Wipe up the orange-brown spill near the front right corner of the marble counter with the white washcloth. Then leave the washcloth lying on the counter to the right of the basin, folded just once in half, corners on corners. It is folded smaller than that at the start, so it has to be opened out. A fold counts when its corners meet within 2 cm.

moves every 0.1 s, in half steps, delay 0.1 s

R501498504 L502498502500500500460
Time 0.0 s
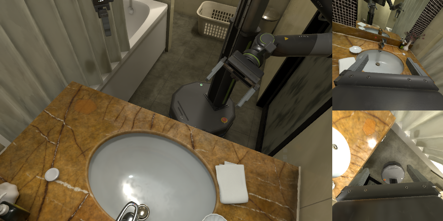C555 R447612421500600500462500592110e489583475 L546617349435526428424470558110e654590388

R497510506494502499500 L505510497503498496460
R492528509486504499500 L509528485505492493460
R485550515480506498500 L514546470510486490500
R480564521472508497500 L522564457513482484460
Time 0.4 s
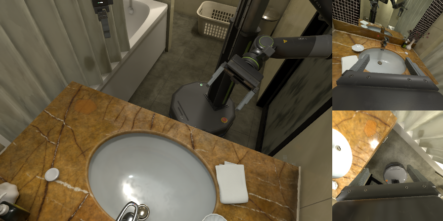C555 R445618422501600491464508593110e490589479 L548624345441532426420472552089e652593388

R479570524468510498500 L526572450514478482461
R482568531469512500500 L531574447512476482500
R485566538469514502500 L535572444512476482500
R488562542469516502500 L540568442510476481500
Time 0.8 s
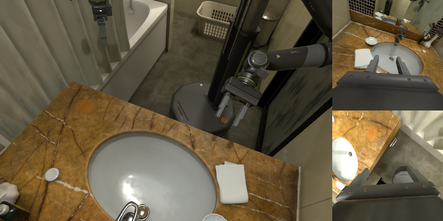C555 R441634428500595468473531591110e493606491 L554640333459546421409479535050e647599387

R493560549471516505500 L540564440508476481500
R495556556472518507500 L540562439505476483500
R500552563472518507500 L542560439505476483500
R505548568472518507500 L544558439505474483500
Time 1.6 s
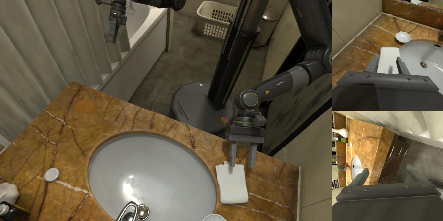C555 R443654457475573436491564577110e520634523 L569664309497558418400500503050e634609384

R536508586479518512500
R541500585481518513500
R541494575485516513500 L500498502
R536490558488512510500
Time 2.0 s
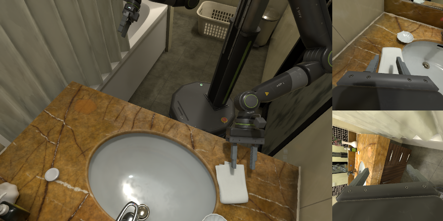C555 R451655475460561432494573568110e539639540 L570664309498558418400500503050e633609384

R522492535493506505500
R507496516497502504500
hold
hold
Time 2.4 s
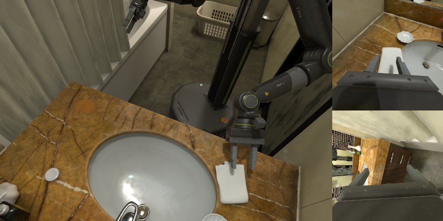C555 R454654479456557431493575566110e545639544 L569664309498558418400500503050e633609384

R502500500
hold
hold
L504496503
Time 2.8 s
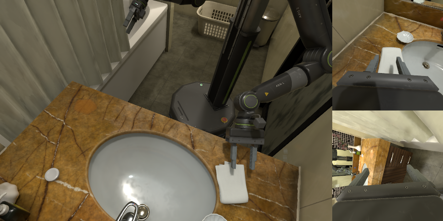C555 R454654479456557431493575566110e545639544 L570664309498558418400500503050e633609384

L503494505
hold
hold
hold
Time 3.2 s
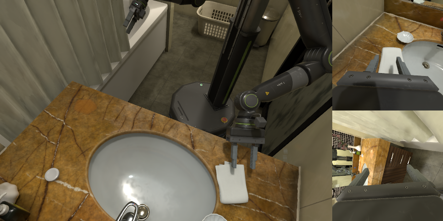C555 R454654479456557431493575566110e545639544 L570663309498558418400500503050e634608384

L500500500
L496504499
L494506499
L494506499
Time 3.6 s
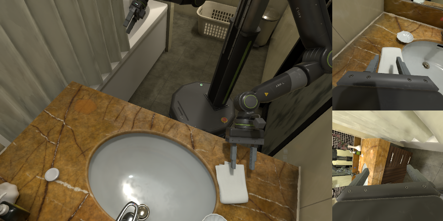C555 R454654479456557431493575566110e545639543 L569664308498558418400500503050e633609384

L494506499
L494506499
L494506499500498500500
L494506499
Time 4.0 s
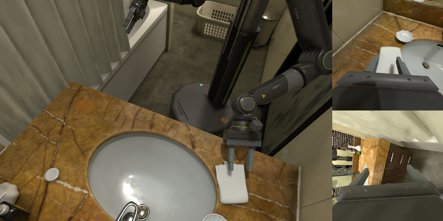C555 R454654479456557431493575566110e545639543 L567666308498558418400500502050e630612384

L494506499
L494506499
L494506497
L494504497
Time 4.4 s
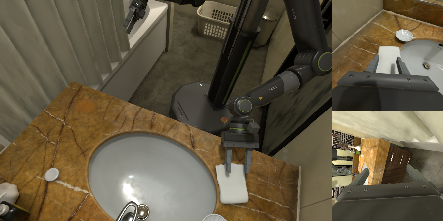C555 R454654479456557431493575566110e545639543 L566668307498558418400500502050e628613385

L494504499498498500500
L496506499
L496506499
L498506502
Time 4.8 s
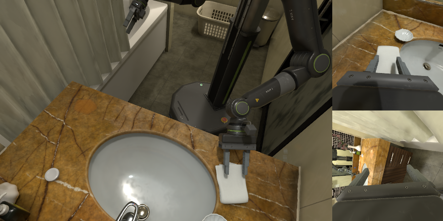C555 R454654479456557431493575566110e545639544 L565670306499557418400500501050e625615385

L500508502
L502508502
L500506502
L500506502
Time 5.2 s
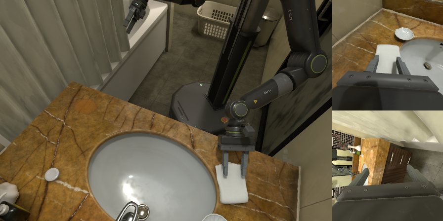C555 R454654479456557431493575566110e545639544 L564672306499557418400500501050e624616386

L502508502
L502508502
L500508502
L500506502
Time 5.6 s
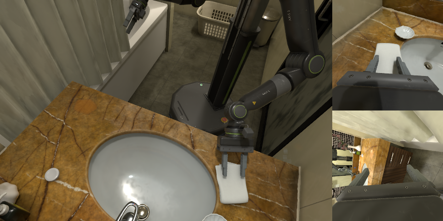C555 R454654479456557431493575566110e545639543 L564674306499557418400500501050e623618387

L502506502
L502508502
L502508502
L502508502
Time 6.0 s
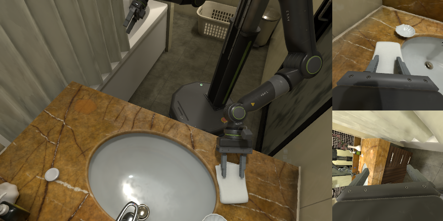C555 R454654479456557431493575566110e545639543 L564676306499557418400500501050e622618388

L502508502
L502508502
L502508502
L502508502
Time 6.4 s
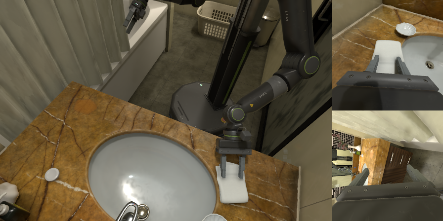C555 R454654479456557431493575566110e545639543 L564678306499557418400500501050e621619388

L502510502
L502498502
hold
hold
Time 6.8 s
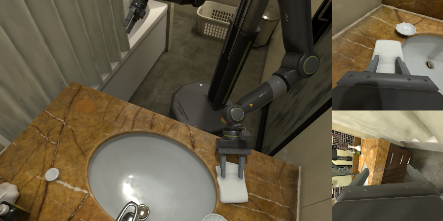C555 R454654479456557431493575566110e545639543 L564678306499557418400500501050e621619388

hold
hold
hold
L502500500500500500495
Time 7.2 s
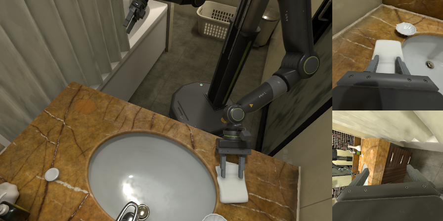C555 R454654479456557431493575566110e545639543 L564678306499557418400500501050e621619388

hold
L502500502
L502500502502500502495
hold
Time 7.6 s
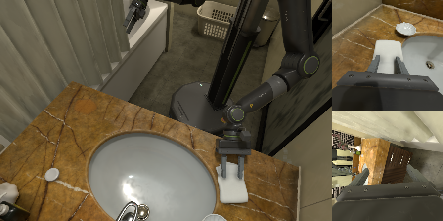C555 R454654479456557431493575566110e545639543 L564678306499557418400500501041e621619388

L502500502500500500495
hold
L502500502500500500495
hold
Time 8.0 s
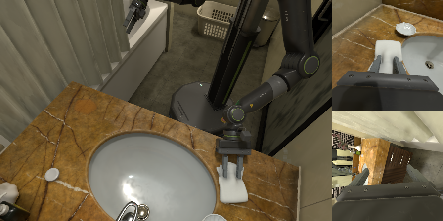C555 R454654479456557431493575566110e545639543 L564678306499557418400500502032e621619388

L502500502502500500495
hold
L502500500500500500495
hold
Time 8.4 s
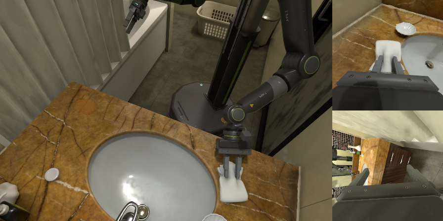C555 R454654479456557431493575566110e545639543 L564678306499557418400500502025e622619388

L502500502500498500495
hold
L502500502502500500495
hold
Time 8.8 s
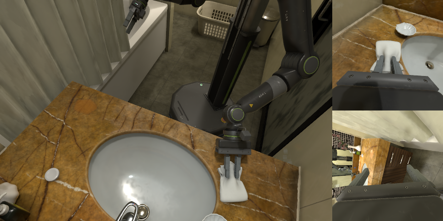C555 R454654479456557431493575566110e545639543 L564678306499557418400500501020e621619388

L502500502500500500495
hold
L502502502
hold
